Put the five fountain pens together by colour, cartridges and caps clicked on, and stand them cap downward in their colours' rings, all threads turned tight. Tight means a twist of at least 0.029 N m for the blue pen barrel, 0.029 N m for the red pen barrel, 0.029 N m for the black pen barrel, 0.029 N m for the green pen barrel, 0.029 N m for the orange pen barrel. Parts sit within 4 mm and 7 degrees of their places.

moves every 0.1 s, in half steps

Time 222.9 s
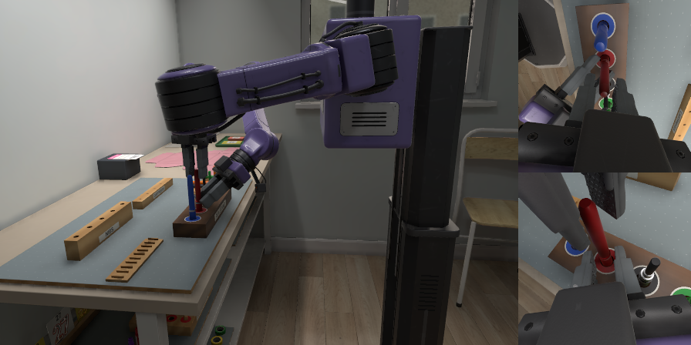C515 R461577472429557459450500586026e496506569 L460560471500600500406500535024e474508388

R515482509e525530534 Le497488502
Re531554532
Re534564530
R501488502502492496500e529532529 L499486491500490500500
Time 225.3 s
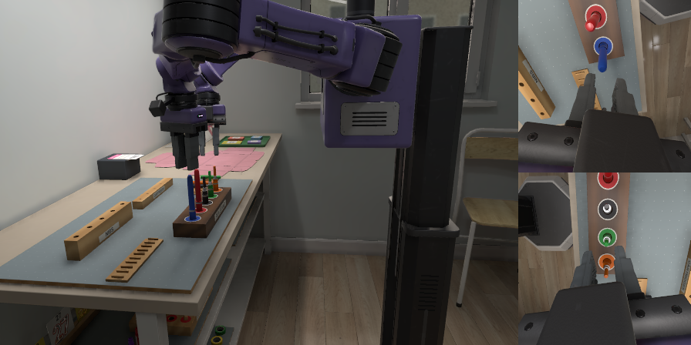C515 R464555502502597474400500493026e508470579 L457551455500600500589500455024e481482376

R488504573527458504500 L500500500500360500500
R487504571528458506500e506498506 L500498500500360500500e507462510
R487504571527458508500e507500507 L500498500500360500500
R488506568525458510500e507502507 L500500500500360500500
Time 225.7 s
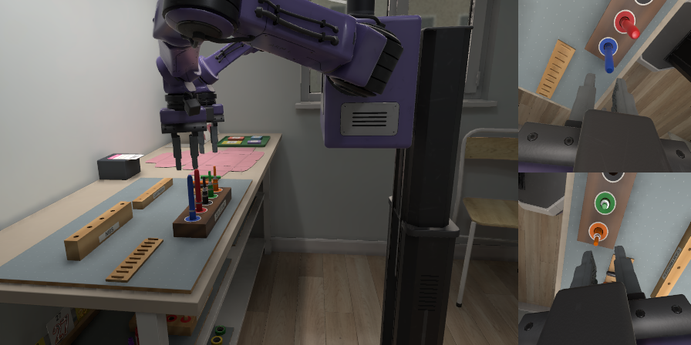C515 R462555514503599490405500469026e509470580 L457551455500600500594500533024e482476377

R487508564527458511500e507500507 L500500500500362500500
R488512561525458512500 L500500500500388500500
R485514558524458515500 L500498500500432500500
R486516555523460516500
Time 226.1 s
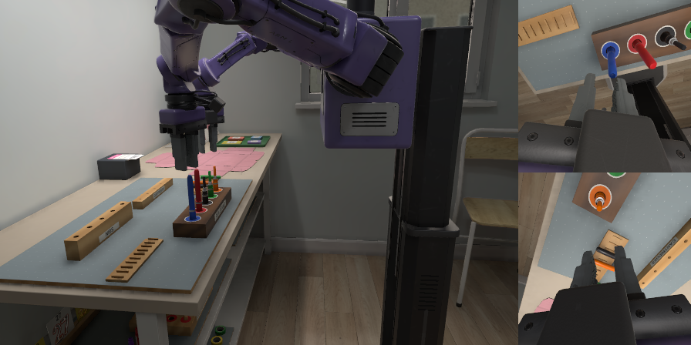C515 R460557524497600504415500447026e511471582 L457551455500600500553500585024e483470380

R485520550523460516500
R485522546521458517500
R485526543519458518500
R486528540518458519500
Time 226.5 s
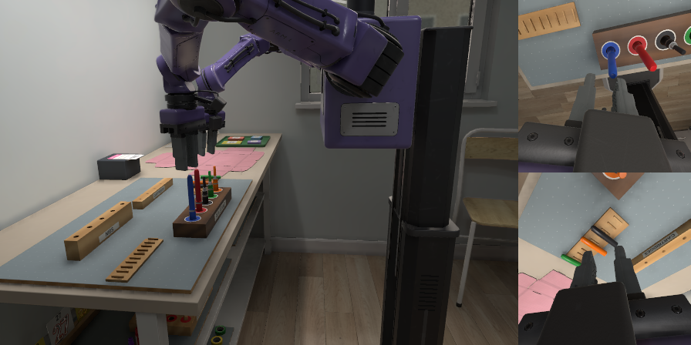C515 R457561532485598514430500428026e513472584 L457551455500600500551500586024e483470380

R487532535517458522500e515528526
R487534530517458522500
R489538524515458523500
R487542520514458524500
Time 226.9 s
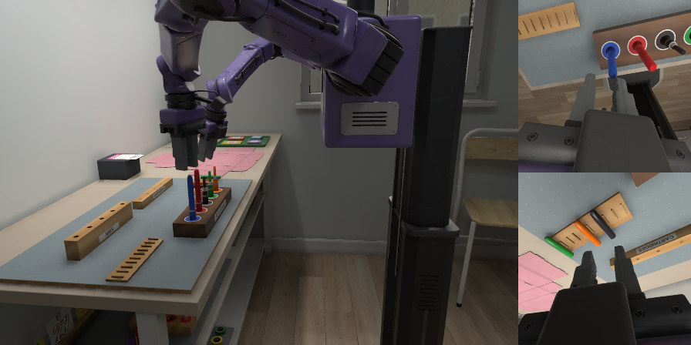C515 R455566538469593518450500413026e515476589 L457551455500600500551500586024e483470380

R489546517511458524500
R491550511509458525500
R493552507508458526500e519546526
R494554502505464523500e518552524
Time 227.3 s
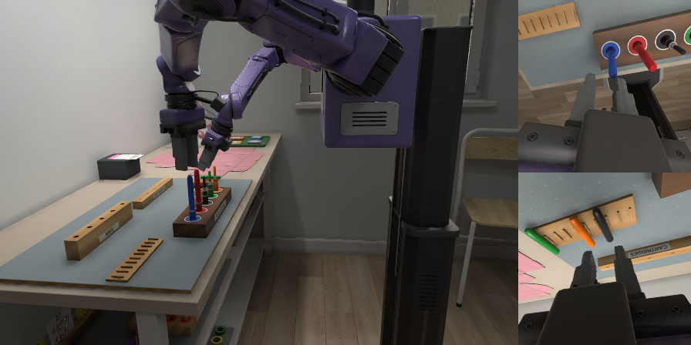C515 R453574540452587514472500404026e518483593 L457551455500600500551500586024e483470380

R496550501503472519500e514546517
R496540498502482513500
R499522498
hold
